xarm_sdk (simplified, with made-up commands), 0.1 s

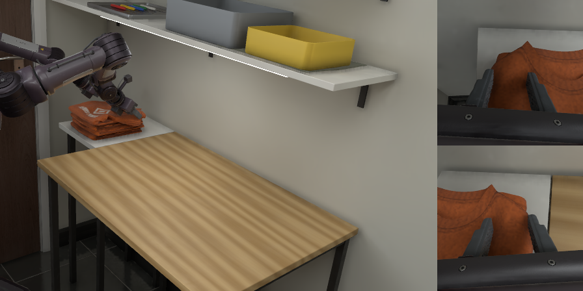R 676 -234 85, 77 -9 -63, -17 -98 -7, 46. L 753 -61 86, 63 -44 -64, -52 -85 7, 44. Base. Camera -885 -1226 722, 86 34 -37, 40 -91 10
right.set_servo_cartesian([675.8, -233.7, 85.3, -174.1, -50.7, -14.5])
right.set_gripper_position(357)
left.set_servo_cartesian([752.9, -60.8, 85.7, 174.1, -50.2, -27.1])
left.set_gripper_position(337)
base.move(0.0, 0.0, 0.0)

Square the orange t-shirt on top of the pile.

right.set_servo_cartesian([675.7, -232.7, 84.2, -174.0, -50.5, -14.5])
right.set_gripper_position(288)
left.set_servo_cartesian([752.4, -60.8, 83.5, 174.1, -50.6, -27.1])
left.set_gripper_position(275)
